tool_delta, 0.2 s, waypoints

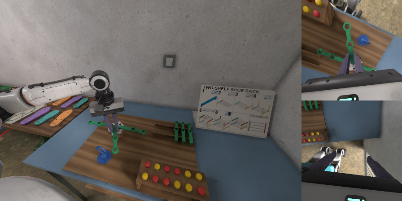R 393 232 -16, 0 100 0, 90 0 -44, 128. L -181 397 341, 0 100 0, -95 0 -31, 17. Base. Camera 552, 0 55 84, 100 0 0

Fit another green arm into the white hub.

R500500500 L500500503500500501483 B500500500
